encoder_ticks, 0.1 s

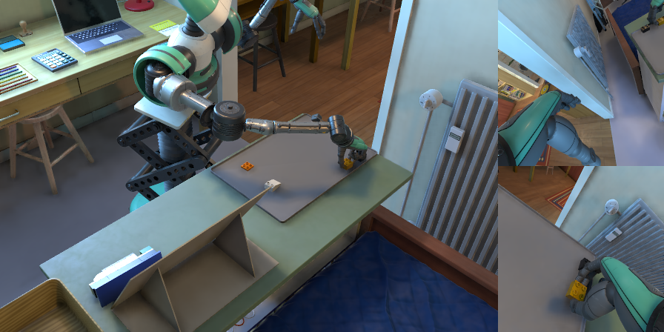R joints 98 23 -91 53 112 -55 -42, 682 -72 24, -1 0 -100, 45 89 0, 31, tips 15 23 124, 23 69 125, 6 69 125, -10 40 67, -21 39 59. L joints 7 56 56 129 75 -111 10, 362 436 210, 0 0 -100, -100 0 0, 96, tips 15 12 123, 21 -106 124, 4 -106 125, -13 -107 122, -28 -104 102. Torso joints 169. Base. Camera 876 -1442 1115, -29 71 -64, 92 38 1
3158,2314,1013,2654,3319,1421,1574,31,15,23,124,23,69,125,6,69,125,-10,40,67,-21,39,59,2126,2680,2684,3518,2899,789,2159,96,15,12,123,21,-106,124,4,-106,125,-13,-107,122,-28,-104,102,169,0,0,2048

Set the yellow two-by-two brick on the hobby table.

3158,2314,1012,2654,3319,1421,1574,14,15,26,124,23,65,125,7,66,125,-10,41,66,-21,39,59,2127,2680,2683,3518,2899,789,2159,96,15,12,123,21,-106,124,4,-106,125,-13,-107,122,-28,-104,102,169,0,0,2048
